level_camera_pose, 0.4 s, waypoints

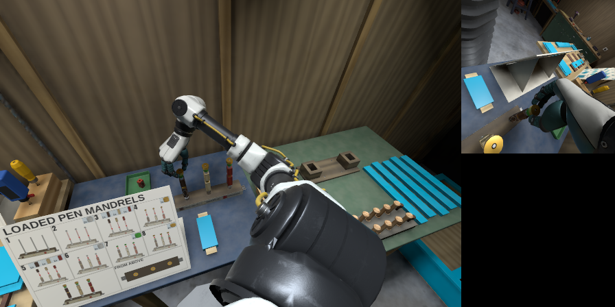R -177 545 460, 0 100 0, -68 0 -73, 20, tips 15 27 125, 24 62 126, 6 63 125, -10 42 56, -22 42 51. Base. Head -58 45. Camera 1552, 0 71 71, 100 0 0
R456636365500600500432500427020t500500500i500500500m500500500r500500500l500500500 B500500500 E500500

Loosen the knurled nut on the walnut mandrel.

R456636365500600500400500494029t500497499i500508500m500506500r500499504l501497504
